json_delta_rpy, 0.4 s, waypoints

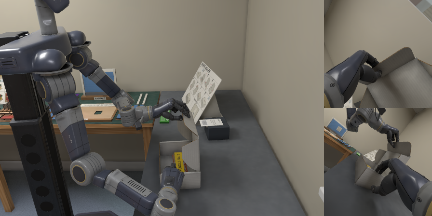R 447 -263 66, 21 69 -69, 18 67 72, 47, tips 15 16 124, 23 77 126, 6 78 125, -10 41 66, -21 39 59. L 532 -108 258, 86 -7 -50, -50 3 -87, 0, tips 15 -41 122, 23 -53 126, 5 -54 125, -10 -41 56, -22 -41 52. Base. Camera 370 -1127 749, 6 91 -40, 100 -9 -5

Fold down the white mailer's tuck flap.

{"right": {"position": {"x": -0.4, "y": 0.8, "z": -7.4}, "rotation": {"roll": -0.9, "pitch": 0.9, "yaw": 0.1}, "grip": 0.33, "thumb": {"thumb_x": 0.0, "thumb_y": 0.5, "thumb_z": 0.2}, "index": {"index_x": 0.0, "index_y": -3.4, "index_z": -0.5}, "middle": {"middle_x": 0.0, "middle_y": -15.0, "middle_z": -4.0}, "ring": {"ring_x": 0.0, "ring_y": 0.0, "ring_z": 0.2}, "little": {"little_x": 0.5, "little_y": 0.0, "little_z": 0.0}}, "left": {"position": {"x": -2.6, "y": -0.1, "z": -35.1}, "rotation": {"roll": -0.5, "pitch": -9.3, "yaw": 0.2}, "thumb": {"thumb_x": 0.4, "thumb_y": -6.1, "thumb_z": -2.4}, "index": {"index_x": -1.1, "index_y": 7.6, "index_z": -2.7}, "middle": {"middle_x": 0.3, "middle_y": 5.9, "middle_z": -3.1}, "ring": {"ring_x": 0.1, "ring_y": -1.0, "ring_z": -0.5}, "little": {"little_x": 0.0, "little_y": -0.9, "little_z": -0.9}}, "base": {"forward": 0.1, "left": 0.1, "turn_left": 0.0}}
